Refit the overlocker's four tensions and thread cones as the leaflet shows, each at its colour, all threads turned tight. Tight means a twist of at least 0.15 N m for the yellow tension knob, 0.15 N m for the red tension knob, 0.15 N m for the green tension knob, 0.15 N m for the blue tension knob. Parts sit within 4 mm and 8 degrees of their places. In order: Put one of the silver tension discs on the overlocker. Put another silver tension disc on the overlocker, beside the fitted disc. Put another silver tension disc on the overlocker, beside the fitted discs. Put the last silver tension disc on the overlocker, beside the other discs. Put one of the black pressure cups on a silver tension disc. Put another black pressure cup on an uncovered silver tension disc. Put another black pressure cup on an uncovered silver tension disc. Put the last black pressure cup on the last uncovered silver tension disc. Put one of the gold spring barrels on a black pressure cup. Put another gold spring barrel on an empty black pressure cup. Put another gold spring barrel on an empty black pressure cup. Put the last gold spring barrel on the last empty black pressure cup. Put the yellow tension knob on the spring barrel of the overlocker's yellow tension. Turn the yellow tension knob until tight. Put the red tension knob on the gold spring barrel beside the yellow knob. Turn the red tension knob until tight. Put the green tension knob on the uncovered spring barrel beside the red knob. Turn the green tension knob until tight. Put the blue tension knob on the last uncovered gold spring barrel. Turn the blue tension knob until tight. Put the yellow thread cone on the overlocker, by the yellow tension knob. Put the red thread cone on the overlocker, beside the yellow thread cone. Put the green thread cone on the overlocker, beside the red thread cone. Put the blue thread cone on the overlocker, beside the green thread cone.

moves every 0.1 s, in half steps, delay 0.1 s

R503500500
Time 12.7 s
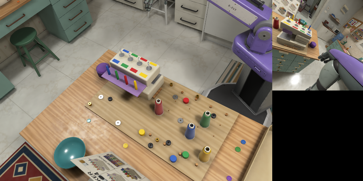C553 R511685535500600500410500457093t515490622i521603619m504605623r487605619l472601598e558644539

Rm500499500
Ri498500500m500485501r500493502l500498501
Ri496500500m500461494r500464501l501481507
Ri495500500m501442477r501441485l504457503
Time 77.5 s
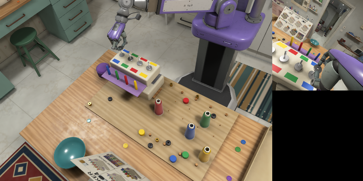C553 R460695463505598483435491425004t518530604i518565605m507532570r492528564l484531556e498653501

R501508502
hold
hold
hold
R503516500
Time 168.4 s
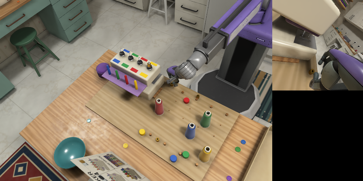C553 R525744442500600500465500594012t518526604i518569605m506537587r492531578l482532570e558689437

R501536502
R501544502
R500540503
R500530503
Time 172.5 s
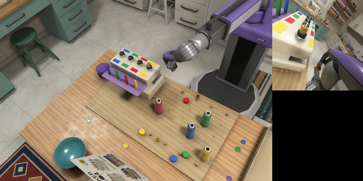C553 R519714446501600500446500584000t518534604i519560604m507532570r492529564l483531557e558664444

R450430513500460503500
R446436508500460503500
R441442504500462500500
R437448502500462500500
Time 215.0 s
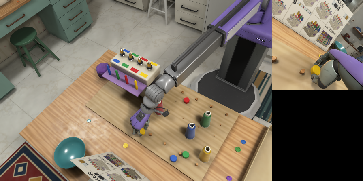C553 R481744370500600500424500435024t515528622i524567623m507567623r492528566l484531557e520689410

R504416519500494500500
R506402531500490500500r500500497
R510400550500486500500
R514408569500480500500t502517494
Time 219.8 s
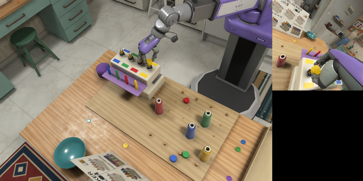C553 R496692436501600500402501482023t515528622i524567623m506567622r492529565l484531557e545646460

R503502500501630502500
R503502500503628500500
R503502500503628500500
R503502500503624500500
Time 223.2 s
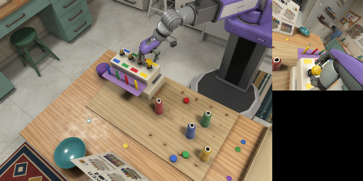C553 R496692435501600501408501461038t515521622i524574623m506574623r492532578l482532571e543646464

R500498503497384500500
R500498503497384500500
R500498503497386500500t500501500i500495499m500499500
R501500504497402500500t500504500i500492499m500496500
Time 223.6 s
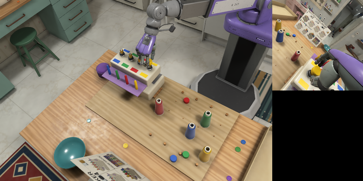C553 R496692435500600501463501407037t515521622i524573623m506574623r492532578l482532571e528645474

R501500504496422498500i500493500
R501500504498456497500t500504500i500497500m500496500
R500498503499482498500t500504500i500497500m500496500
Ri500495500m500496500
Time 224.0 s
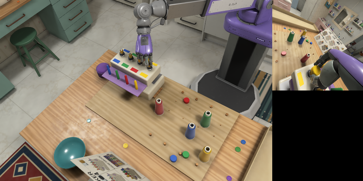C553 R496692436500600500498500400028t516525622i524567623m506569623r492532578l482532571e518645475

Rt499499500i500496500m500496500
Ri499501500m500496500
R501500502500514500500m500495500
R501502502500538500500t500505499i499496499m500500499
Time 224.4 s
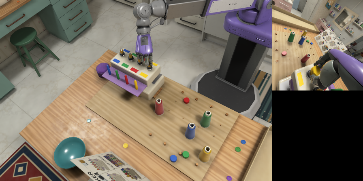C553 R495692436500600500495500400027t515524622i524567623m506566623r492532578l482532571e519645475

R502502503500568500500t500509498i499493499m500497499r500499497l501500498
R502502503500592500500t501511498i500492499m500496498r500499496l502499496
R501500502500608500500t502511498m500494498
R501500502501616502500t502511497i499492498m500493497r500499496l502499496
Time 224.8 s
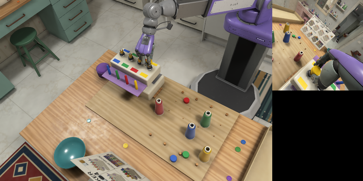C553 R495692436501600500442501419024t514527622i524564623m506567623r492531575l483531567e533646473

R502500503500618503500r500499496l502499496
R502500503500616503500r500499496
R501500502501616502500r500499496l501499496
R501500502501616502500t502510497i498491498r500499496l501499496
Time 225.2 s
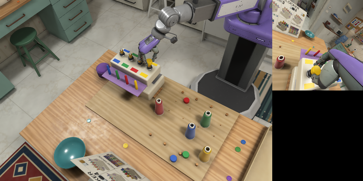C553 R495692436501600499401501485023t515527622i524565623m507567622r492530572l484530563e545646460

R501498502502618503500
R502498503504618502500r500499496l500500498
R502500503503618500500
R502498503502618499500r500499496l500501499
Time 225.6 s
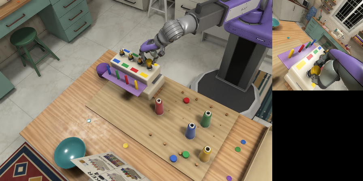C553 R495692436500600499415500552024t515527622i524565623m507567622r492529568l484529559e544645445

R502498503502608499500t501505499i499496499m500497499r500500499
R503498500502588499500t499500500i500499500m500501500r500500501l500500501
R503498500502560499500i500501500
R501498502503530498500t500499500m500501500
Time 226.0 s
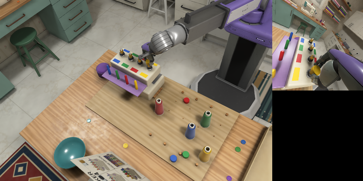C553 R495692436499600499470501595026t515526622i524567623m507569623r492528568l483530559e529644429

R502500503502494499500t500499500i499500500
R502500503502462499500t500498500i500501500m500501500l501500500
R502502503500432500500t500495500i500505500m500504500r500501501l501500501
R501502502500406500500t500495500i500508499m500505500r500500503l500501504
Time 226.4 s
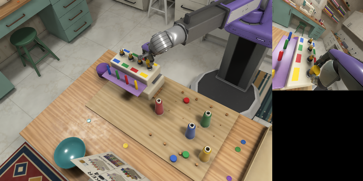C553 R495692436500600500452500588030t515524622i524569623m507570623r492528569l484530559e534645432

R501500502500390500500i500506499l499501505
R501500502498384501500t500499500i500503500r499501503l499502509
R501500502498384501500r499501503
R501500502498382501500r499501503
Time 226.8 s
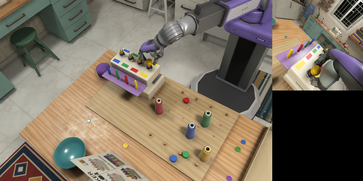C553 R495692436501600501404501529038t515521622i524575623m507574623r492529574l482531567e545646448

R501500502498384501500r500501503
R501500504497384502500r500501502l500501502
R501498504496384501500r500501502l500501502
R501498504497382500500l500501502
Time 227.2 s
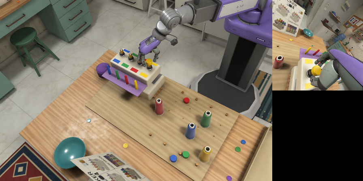C553 R496692436501600501412501452038t515521622i524575623m507574623r492531577l482532569e542646466

R500498503497382500500
R500500503497382500500
R500500503497394500500t500503500i500494500m500497500
R500500503497410500500t500505500i500493500m500495500
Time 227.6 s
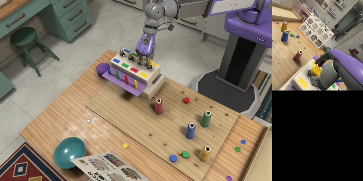C553 R496692436499600501471501404037t515521622i524574623m507573623r492531578l482532570e526645475

R500498503496440498500i500492500
R500498503498468497500t500504500i500492499m500495500
R501500502499490498500t500499500i500493499m500495500
Ri500498500m500495500
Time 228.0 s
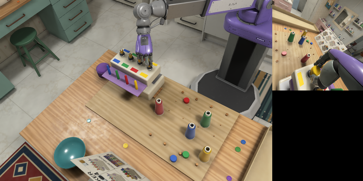C553 R496692436500600500499500400027t515525622i524566623m507567623r492531578l482532570e518645475

Rt500502500i499498500m499500500
R501500504500504500500t500509498i499497499m499499499r500500498l501500499
R501500504500526500500t501513497i499494499m499496498r500499496l501499496
R501500502500552500500t501509498l502499496
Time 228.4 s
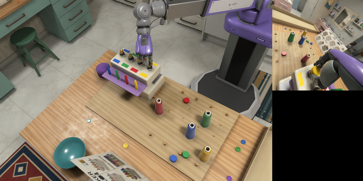C553 R496692436500600500492500400025t515526622i524566623m506567623r492531577l482532569e519645475

R501500502500582500500i499493498r500499496l502499496
R501500502501604502500t501508498m500495499r500499496l502500496
R501500502501614502500t502510497i499492498r500499496l501499496
R501500502500616503500t502511497m500494498r500499496l501499496
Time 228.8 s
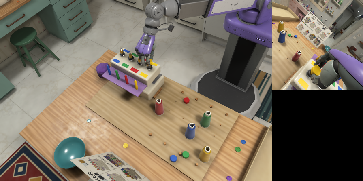C553 R495692436501600501434501425025t514526622i524565623m506566623r492530573l484531563e535646472

R501500502500616503500t502512497i498491499r500499496l501499496
R501500502501616502500t502511497r500499496
R501500502501616502500r500499496l500500498
R501500502501618502500r500499496l500501498
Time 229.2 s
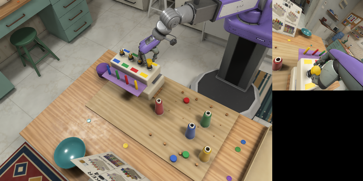C553 R495692436501600499401501485024t514527622i524565623m506566623r492528569l484530560e544646462

R502500503501618502500
R502500503503618500500
R502500503503616500500r500500497l500501499
R504500502504614499500t502509498i499494499m500496499r500500498
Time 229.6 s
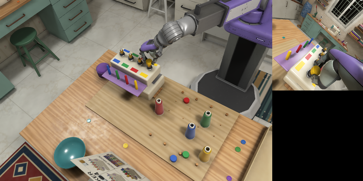C553 R495692436500600499427501568024t515526622i524565623m506566622r492528566l483531557e540645439

R503500500503598498500t500503500i500498500m500499500r500500499l500500501
R503498500502576499500t499500500i500501500m500501500r500500501l500499501
R503500500502544499500t500499500
R504500502502514499500i499501500m500501500r500500501
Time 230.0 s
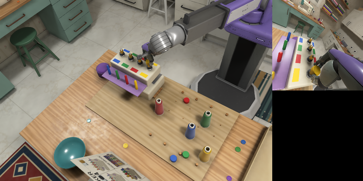C553 R495692436499600500470500595026t514526622i525567623m506567623r492528566l483531557e530644430

R502500503500478497500t500499500
R501500502499448498500t500497500i499502500m500503500
R501502502500418500500t500494500i500509500m500506500r500500503l500500502
R501502502500396500500t500496500i500512499l500501508
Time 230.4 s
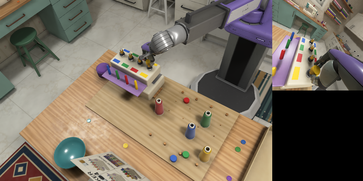C553 R495692436500600500445500583033t514523622i524570624m506570623r492528567l483530558e535645433

R501500502500386500500i500507499r499503507l499501507
R501498502498384501500i500500499r499501504l500501506
R501500502498382501500i500496499r499503506
R502500503498384501500l500501502
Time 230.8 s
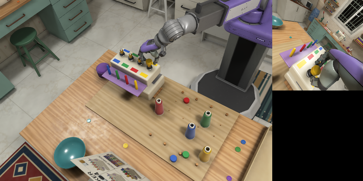C553 R496692435501600501402501519039t514520622i524575623m506574623r492529574l482531565e545646451

R502500503497384502500r500501503l500501502
R501500504497382502500r500501502l500501505
R500498503496384501500
R500498503497382500500l500501502
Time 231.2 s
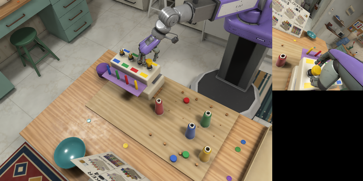C553 R496692435500600501417501444039t514520622i524574623m506574623r491531578l482532569e541646468

R500498503497382500500l500500502
R500500503497386500500t501502500i500499500m500498500
R500500503497402500500t501505500i500495500m500495500
R500500503497424500500
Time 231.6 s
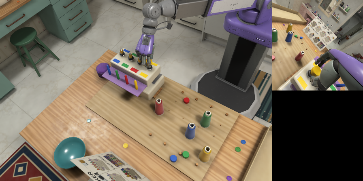C553 R496692436499600501479501402036t515522622i524573623m506572623r491532578l482532570e524645475

R500500503499454498500t500505500i500495500m500495500
Rt500504500i500495500m500495500
R501500502499496498500t500499500i500495500m501495500
Ri500495500m501495500
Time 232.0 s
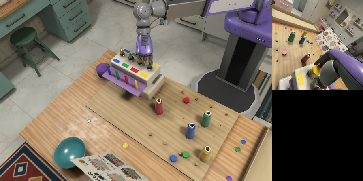C553 R496692436500600500499500400026t516525622i524566623m506567623r491532578l482532570e518645475

R501500502i500495500m500500499
R501500504500514500500t500503499i500499499m500498499
R501500504500538500500t500508498i499497499m500496498r500499498l500500499
R502500503500568500500t500511498i499496499m500494499r500499496l501499497
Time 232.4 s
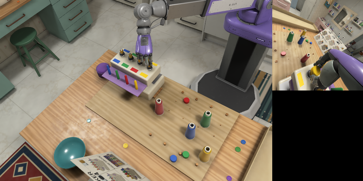C553 R496692436500600500492500400026t516525622i524565623m506566623r491532578l482532570e519645475

R501500502500594500500i499495499m499493498l502499496
R501500502500610500500t501511498i499494499m499492498r500499496l502500496
R501500502500616503500t501511497m499491497r500499496l502500496
R502500503500616503500r500499496l501499496
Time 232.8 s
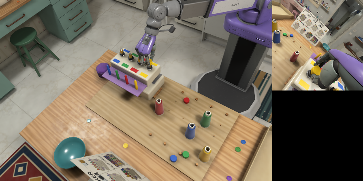C553 R495692435501600500426501432024t515527622i524565623m506566623r492530574l483531565e537646471

R502500503501616502500i499493498r500499496l501499496
R502500503501616502500r500499496l501499496
R501500502501616502500
R502500503501618502500r500499496l500500498
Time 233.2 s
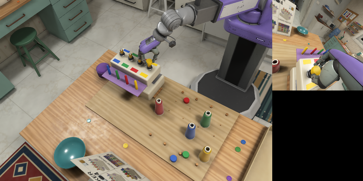C553 R495692436501600499400501505023t516527622i524565623m506566623r492529570l484530560e546646455

R502500503503616500500
R502500503504616499500r500499496l500501499
R502498503503616500500
R504498502502608499500t500505499i499497500m500496499r500500498
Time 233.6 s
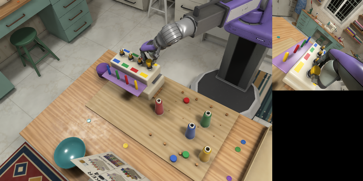C553 R495692436500600499434501575023t516527622i524565623m506566623r492528567l483530558e538645436

R504498502502590499500t499500500i500501500m500501500r500500501l500499501
R503498500503560498500t500499500
R501500502502528499500m500501500
R501500502502494499500t500499500i500500499
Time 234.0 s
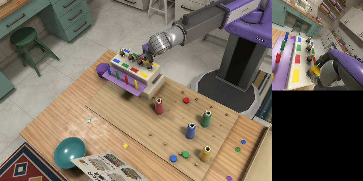C553 R495692436499600500473500596027t516526622i524567623m506568624r492528568l483529559e528645429

R501502502500462500500t500499500i500501500m500501500
R501502502500432500500t500495500i500505500m500504500r500501501
R501500502499406498500t499495500i499508500m500506499r500500503l500501505
R501500502500390500500t499496500i499506500
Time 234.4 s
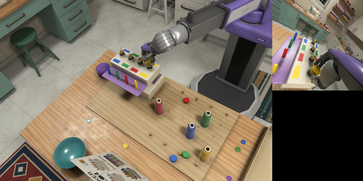C553 R495692436501600500437500578034t516522622i524571623m506572624r492529569l483529560e537645435

R501500502498384501500t499499500r500501503l499502508
R502500503498384501500r500501503
R502500503498382501500r500501503l500501504
R502500503498382501500r499501503l500501504
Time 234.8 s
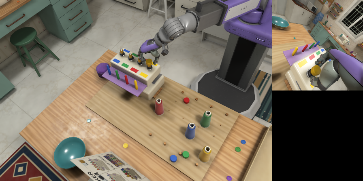C553 R496692436501600501401501510038t515521622i523575623m506574623r492529574l482531567e546646453

R501500502497382502500r499501503
R500498503496384501500
R500498503497384500500r500501502l500501502
R500498503497384500500
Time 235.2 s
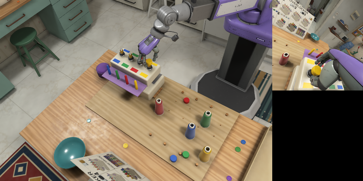C553 R496692436501600502424502435038t515521622i523575623m506574623r491531577l481532570e539646469

R500500503497384500500
R500500503497394500500t500504500i500497500m500497500
R500498503496412498500t500505500i500496500m500495500
R500498503496438498500t500505500i500496500
